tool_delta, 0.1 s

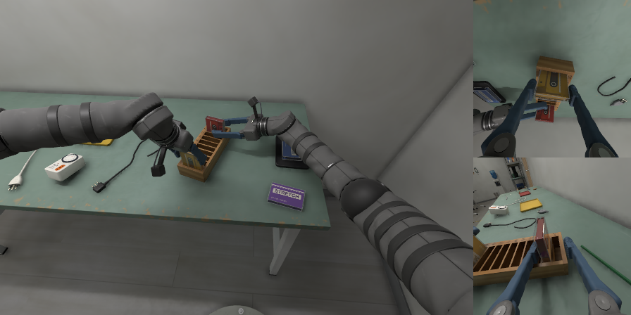R -61 561 628, -88 34 34, 36 0 93, 52. L -144 518 455, 15 91 38, -93 0 36, 69. Camera 623, 0 76 65, 100 0 0

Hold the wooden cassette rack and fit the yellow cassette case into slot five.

R500500500500500500495 L487500471500500500488
